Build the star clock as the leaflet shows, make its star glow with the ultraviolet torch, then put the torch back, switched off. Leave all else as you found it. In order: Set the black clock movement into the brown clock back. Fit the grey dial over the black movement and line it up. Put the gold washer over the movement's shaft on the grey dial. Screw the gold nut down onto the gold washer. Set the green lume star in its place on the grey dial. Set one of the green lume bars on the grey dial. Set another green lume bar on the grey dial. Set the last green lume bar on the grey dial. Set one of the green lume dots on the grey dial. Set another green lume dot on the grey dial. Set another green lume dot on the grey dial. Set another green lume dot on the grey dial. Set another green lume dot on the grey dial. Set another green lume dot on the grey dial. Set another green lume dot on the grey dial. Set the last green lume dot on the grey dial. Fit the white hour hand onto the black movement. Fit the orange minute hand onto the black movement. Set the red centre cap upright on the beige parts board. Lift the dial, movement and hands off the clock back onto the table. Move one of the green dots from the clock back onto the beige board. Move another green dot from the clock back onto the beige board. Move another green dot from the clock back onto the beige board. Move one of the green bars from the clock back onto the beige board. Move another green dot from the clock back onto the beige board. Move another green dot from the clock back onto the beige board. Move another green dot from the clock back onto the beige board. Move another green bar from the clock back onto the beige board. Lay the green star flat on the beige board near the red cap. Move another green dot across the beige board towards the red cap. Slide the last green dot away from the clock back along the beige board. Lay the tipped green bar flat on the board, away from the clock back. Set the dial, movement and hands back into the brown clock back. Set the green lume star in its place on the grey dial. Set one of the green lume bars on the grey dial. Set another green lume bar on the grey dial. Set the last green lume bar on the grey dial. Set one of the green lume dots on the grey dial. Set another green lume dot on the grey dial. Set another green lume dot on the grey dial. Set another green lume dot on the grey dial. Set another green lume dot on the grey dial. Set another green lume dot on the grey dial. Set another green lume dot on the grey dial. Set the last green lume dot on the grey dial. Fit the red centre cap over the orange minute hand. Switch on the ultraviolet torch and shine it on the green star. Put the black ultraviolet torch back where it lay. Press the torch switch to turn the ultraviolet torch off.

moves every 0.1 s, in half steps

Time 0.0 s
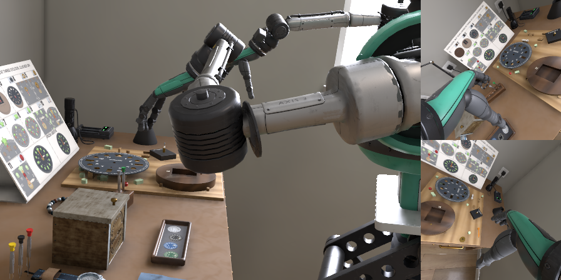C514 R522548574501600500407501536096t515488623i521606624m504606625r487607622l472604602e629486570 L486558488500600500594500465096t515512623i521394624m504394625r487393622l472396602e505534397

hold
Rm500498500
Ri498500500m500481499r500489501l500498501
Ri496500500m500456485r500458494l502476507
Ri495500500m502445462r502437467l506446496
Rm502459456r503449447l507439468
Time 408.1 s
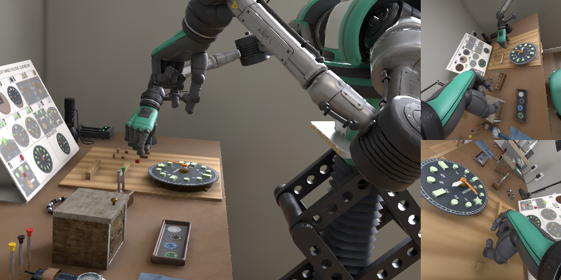C514 R463598562496600502472501404011t517528606i517566608m507543574r490540566l478539559e537518617 L493536447500600500559500419018t515476624i515431626m507457574r490460566l479461560e565532389

R469524523495588492500
R480522513496568495500
R490514508498542499500
R496506502499518502500
hold
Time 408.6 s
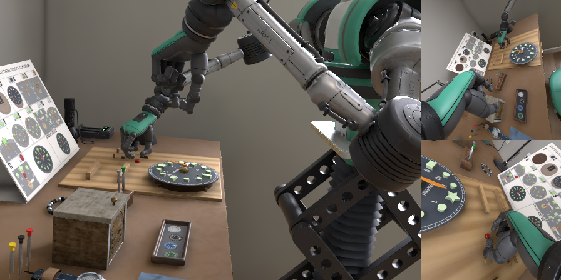C514 R459602565500600500434500425011t517528606i517566608m507543574r490540566l478539559e539517619 L493536447500600500559500419018t515476624i515431626m507457574r490460566l479461560e565532389

hold
hold
R500500500500500500500
R500502500t500503500i500497500
R501510498t501505500i501495500
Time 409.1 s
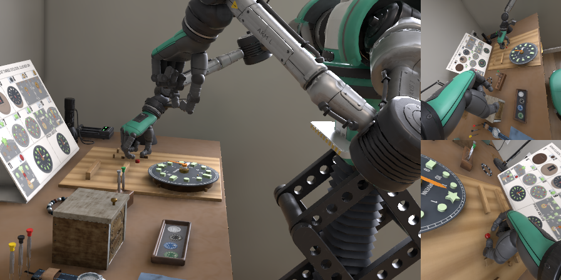C514 R459603565500600500434500425009t517530606i518564608m507543574r490540566l478539559e539517619 L493536447500600500559500419018t515476624i515431626m507457574r490460566l479461560e565532389

R502518497
R502516497t500503500i500495500
R500508500i500495500
Rt500501500i501495500
Rt500502500i500497500
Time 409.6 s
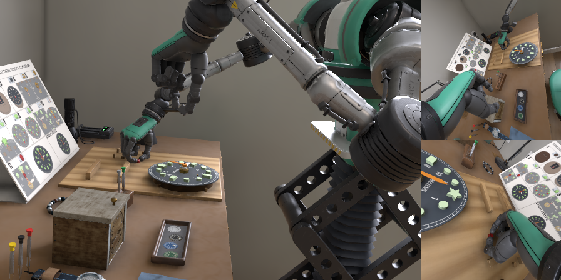C514 R459605564500600500434500425002t518534607i519558608m507543574r490540566l478539559e539518618 L493536447500600500559500419018t515476624i515431626m507457574r490460566l479461560e565532389

Rt500500499i500498499m500500499r500500499
Rt501503497i501497497m500500497r500500497l501501498
R500498500t501505496i501494496
R504490498i501495497m500500497r500500497l501501497
R518468485500496500500t500505499i501494498m500500497r500500497
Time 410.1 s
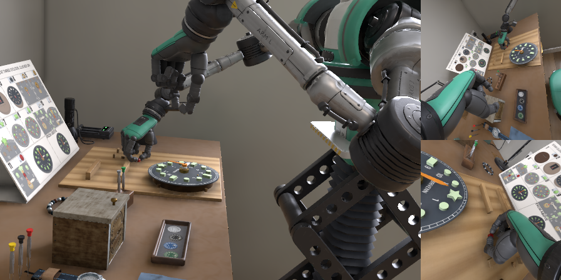C514 R460604564500600500434500425001t518534606i518557607m507544571r490540563l479540557e539518618 L492536447500600500559500419018t515476624i515431626m507457574r490460566l479461560e565532389

R538448469500488500500t500502500i501496499m500500497r500500497l500500498
R559440450500480500500t500502499m500500497r500500497l500500498
R576448434501476498500t500504498m500500497r500500497l500500498e517472518
R586458426501474498500i500495497m500500497l500501498e513476513
R588466425500472500500t500505498i501494497m500500497r500501498l500501498
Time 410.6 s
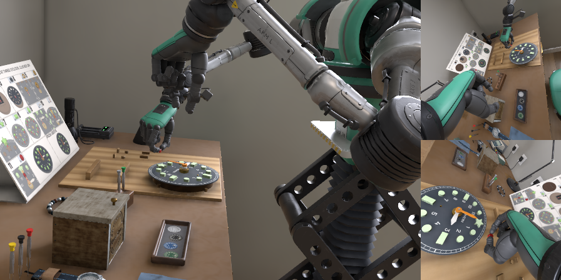C514 R477591549500600500450500414001t518534606i518557608m507544566r490540559l479541554e544511623 L493535447500600500559500419018t515476624i515431626m507457574r490460566l479461560e565531389

R589478424500472500500t500506497i501494496m500500497r500501498l500501498
R587488427499472497500t500507497i501493496m500501498l500501498
R566504442499478497500t500506497i501494496m500501498r499501498
R541516464498484499500t501507497i502493496
R519516484t501506497r499501499
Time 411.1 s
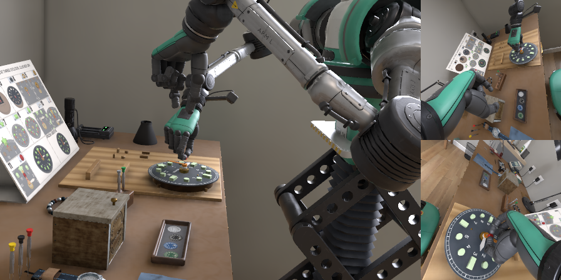C514 R494591535500600500467500405002t518534606i519557608m507545563r490542556l478542551e543512623 L493536447500600500559500419018t515476624i515431626m507457574r490460566l479461560e565531389

Rt501503498i501496497r500502499
Rt500502499i500497498m500500501r500501500
Rr500500501l501499501
Rm500500502
R498500496494500506500r500500501
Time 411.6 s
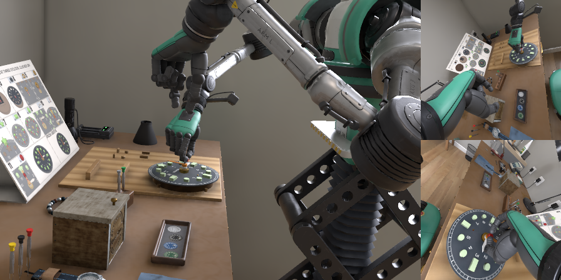C514 R494591534500600499468499405002t518534606i519557608m507545564r490542557l479541552e543512623 L493536447500600500559500419018t515476624i515431626m507457574r490460566l479461560e565531389

R496500495488500512500
R498500496491500511500
hold
hold
R500502500
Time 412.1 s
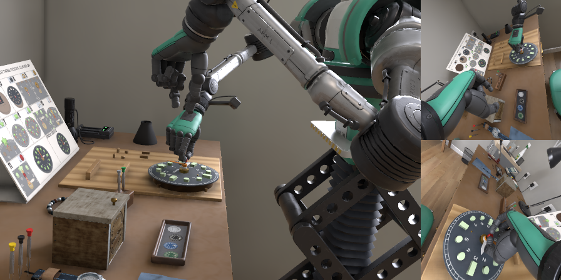C514 R494591533494600494468492406002t518534606i519557608m507545565r490542557l479541552e545513624 L493536447500600500559500419018t515476624i515431626m507457574r490460566l479461560e565531389

hold
hold
hold
R500500500
R499502502501500503500
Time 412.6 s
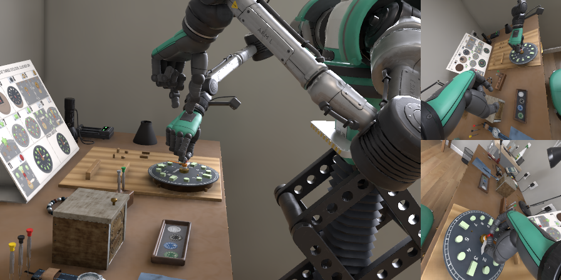C514 R494592533494600494468492406002t518534606i519557608m507545565r490542557l479541552e545513624 L493536447500600500559500419018t515476624i515431626m507457574r490460566l479461560e565531389

R499504502
R502504501
R500504500
R500504500
R500504500
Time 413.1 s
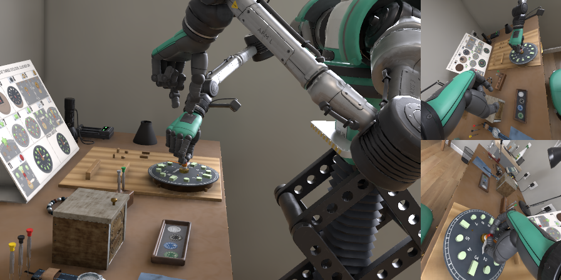C514 R493593534493600494468492406002t518534606i519557608m507545565r490542557l479541552e545514624 L493536447500600500559500419018t515476624i515431626m507457574r490460566l479461560e565531389

Rt500503499i500496498
R500504500
Rt501505498i501495497m500500499r500500499l500501499
Ri501494497
Rt500506497i501493496m500500498r500501499
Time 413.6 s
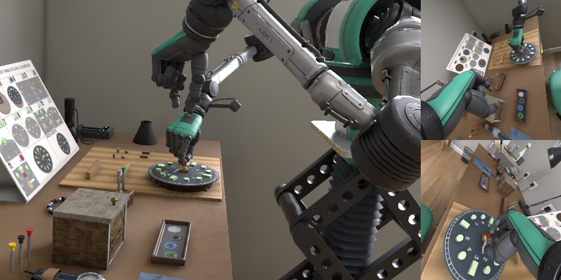C514 R493593534492600494468492406002t518534606i518557608m507545564r490542557l478542551e545514624 L493536447500600500559500419018t515476624i515431626m507457574r490460566l479461560e565531389

Rt501508496i502491495
R500504500t501510495i502490494
R500506500
R500508500
R500510500
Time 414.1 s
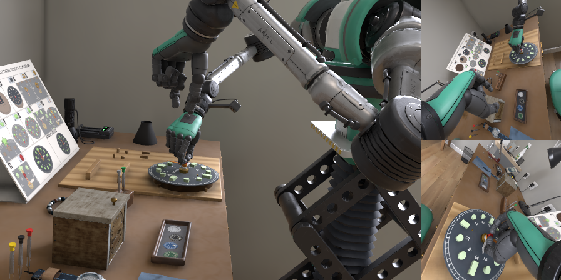C514 R493593534492600494468492406002t518534606i518557607m507545563r490543556l478542551e545514624 L493535447500600500559500419018t515476624i515431626m507457574r490460566l479461560e565531389

hold
R500512500
hold
R500510500
R500506500
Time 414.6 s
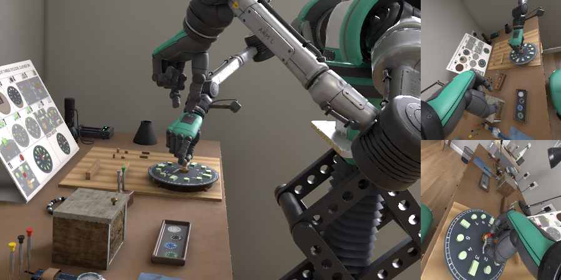C514 R494593534492600494468492406002t518534605i518557607m507545563r490543556l478542551e545514624 L493535447500600500559500419018t515476624i515431626m507457574r490460566l479461560e565531389

R500502500
R500500500
R500498500
R500496500
R500494500t501508496i502491495
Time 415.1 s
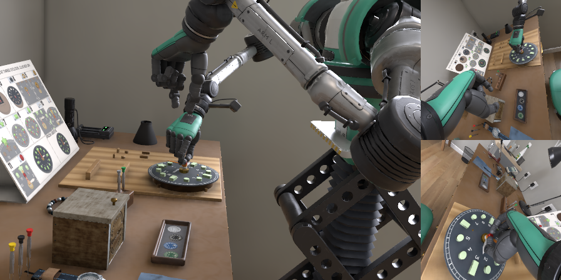C514 R494593534493600495468493406002t518534606i518557608m507545563r490543556l478542551e545514624 L493536447500600500559500419018t515476624i515431626m507457574r490460566l479461560e565532389

Rt500505498i501494497r500500499l500500499
Rt500506497i501493496
Rt500507496i501492495
Rt501509496i502491495
Rt501510495i502490494
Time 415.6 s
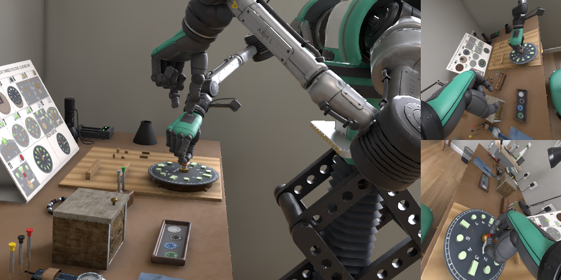C514 R494593534493600494468492406002t518534606i519557608m507545563r490543555l478542550e545514624 L492536447500600500559500419018t515476624i515431626m507457574r490460566l479461560e565531389

Rt501508496i502492495
R500500500t500503499i500497499
Rt500499500i500501500
Rt500498500i500502500
R500500500t500497500i500503500
